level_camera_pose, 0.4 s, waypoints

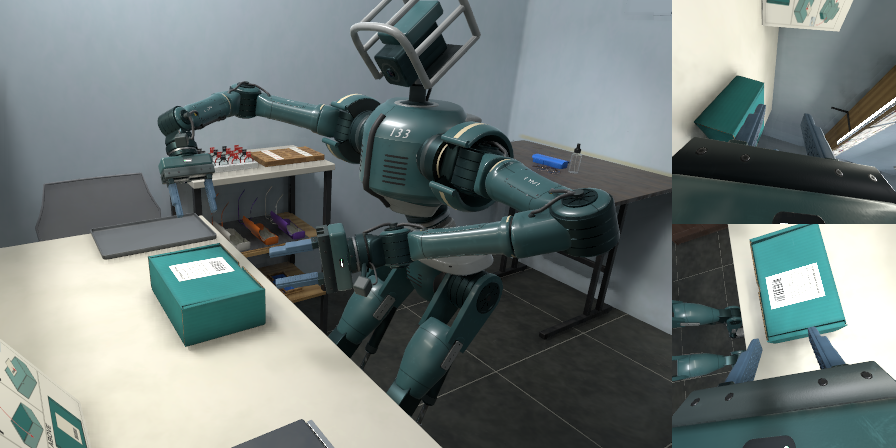R -296 410 1103, 30 82 -49, -85 0 -52, 65. L -84 410 824, -98 17 -10, -17 -98 -3, 50. Base. Camera 1374, 1 37 93, 100 -3 0
R426602526530582451415500448065 L479602456402517490483402497050 B500500500

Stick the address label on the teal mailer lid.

R419597539530582451415500448070 L479603456
